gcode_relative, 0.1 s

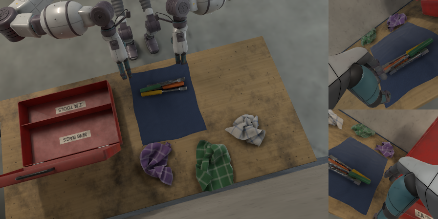R 671 -147 976, -2 4 -100, 100 -9 -3, 119, tips 21 -14 152, 30 130 154, 6 130 155. L 685 115 904, 1 0 -100, -100 9 -1, 30, tips 21 -33 153, 30 -83 154, 6 -83 155. Base. Camera 1272 -104 2020, -29 6 -96, 30 95 -4

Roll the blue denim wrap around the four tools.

T1 G91 G1 X0.8 Y2.7 Z-0.3 A-0.6 B-0.3 C-0.1 S119.0
T2 G91 G1 X0.0 Y0.0 Z0.0 A0.0 B0.0 C0.0 S30.1
